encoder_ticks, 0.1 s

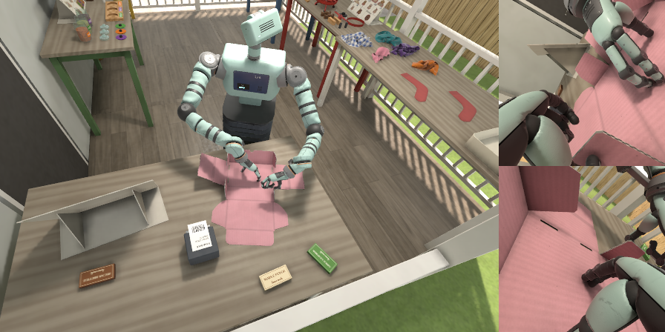R joints 78 28 -74 81 85 -52 17, 526 68 813, 1 1 -100, 40 92 1, 81, tips 12 -9 104, 17 88 104, 3 89 104. L joints 48 36 -18 78 97 -72 -38, 627 168 860, 33 -16 -93, -29 92 -27, 28, tips 13 -11 90, 13 -67 91, 5 -36 62. Torso joints 205. Base. Camera 1263 75 1839, -61 -2 -79, -12 99 7
2937,2367,1211,2970,3016,1456,2237,81,12,-9,104,17,88,104,3,89,104,2599,2461,1844,2936,3157,1229,1613,28,13,-11,90,13,-67,91,5,-36,62,205,0,0,2048

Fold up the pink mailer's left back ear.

2938,2357,1204,2950,3030,1444,2229,81,13,-10,104,17,89,104,4,89,105,2627,2417,1818,2897,3154,1228,1567,28,12,-10,90,13,-68,91,5,-37,63,204,0,0,2048
